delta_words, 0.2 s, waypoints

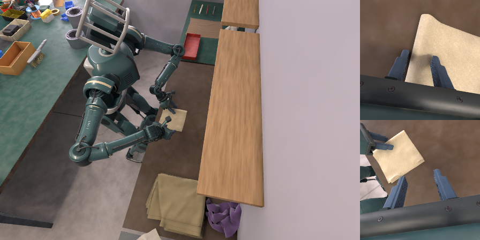R -57 973 542, 38 76 52, 82 -1 -58, 50. L -38 1132 786, 56 81 -16, -17 -8 -98, 42. Base. Camera 1929, 0 85 53, 100 0 0

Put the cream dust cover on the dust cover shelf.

R right 0 L left 1 down 1 near 3 cw 1 close 3 B500500500
